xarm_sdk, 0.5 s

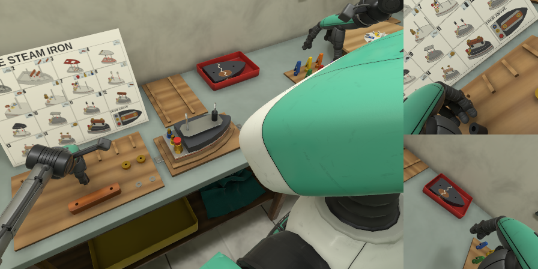R 381 -419 242, 1 0 -100, 98 -20 1, 96, tips 15 -12 123, 24 106 124, 6 106 125, -10 40 66, -21 40 59. L 599 246 44, 0 0 -100, -98 20 0, 32, tips 15 -23 124, 21 -71 125, 4 -70 125, -13 -71 122, -28 -73 110. Base. Camera 73 240 655, 53 -40 -75, -63 -78 -2
right.set_servo_cartesian([380.8, -419.0, 242.0, 179.6, 0.2, 78.2])
right.set_gripper_position(850)
right.move_thumb(14.8, -12.3, 122.6)
right.move_index(23.8, 106.1, 124.1)
right.move_middle(6.0, 106.4, 125.4)
right.move_ring(-9.8, 40.0, 66.0)
right.move_little(-20.9, 39.6, 59.3)
left.set_servo_cartesian([599.1, 246.4, 44.0, 179.9, 0.2, -101.5])
left.set_gripper_position(286)
left.move_thumb(15.3, -23.4, 124.3)
left.move_index(21.4, -71.0, 125.4)
left.move_middle(3.5, -70.3, 125.1)
left.move_ring(-12.8, -71.2, 121.7)
left.move_little(-27.9, -73.3, 109.6)
base.move(0.0, 0.0, 0.0)

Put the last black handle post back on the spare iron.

right.set_servo_cartesian([380.5, -418.9, 242.1, 179.6, 0.2, 78.2])
right.move_thumb(15.4, -13.0, 122.8)
right.move_middle(6.0, 106.6, 125.4)
right.move_ring(-9.8, 39.9, 65.8)
right.move_little(-20.7, 39.6, 59.5)
left.set_servo_cartesian([599.3, 246.4, 34.7, 180.0, 0.2, -101.4])
left.set_gripper_position(217)
left.move_thumb(15.3, -28.3, 124.3)
left.move_index(21.4, -66.0, 125.4)
left.move_middle(3.5, -65.3, 125.1)
left.move_ring(-12.8, -66.2, 121.7)
left.move_little(-27.9, -69.3, 109.6)
base.move(0.1, 0.1, 0.0)
